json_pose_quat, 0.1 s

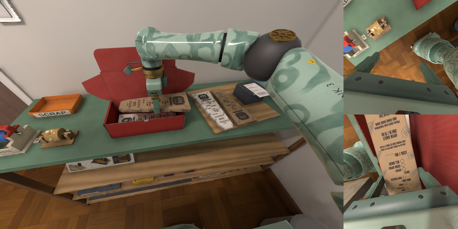R 565 -16 130, 0 0 -100, 100 -6 0, 90. L 406 367 230, 4 -9 -100, -70 -71 3, 110. Base. Head -10 46. Camera 182 -13 448, 69 -12 -72, -17 -99 0
{"right": {"position": [0.565, -0.016, 0.130], "rotation": [0.001, 0.727, 0.686, -0.001], "gripper": 0.090}, "left": {"position": [0.406, 0.367, 0.230], "rotation": [0.032, 0.924, -0.379, 0.034], "gripper": 0.110}, "base": [0.000, 0.000, 0.000], "head": [-0.168, 0.801]}

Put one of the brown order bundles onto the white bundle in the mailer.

{"right": {"position": [0.578, 0.016, 0.130], "rotation": [0.002, 0.702, 0.712, 0.005], "gripper": 0.080}, "left": {"rotation": [0.033, 0.924, -0.379, 0.035]}}
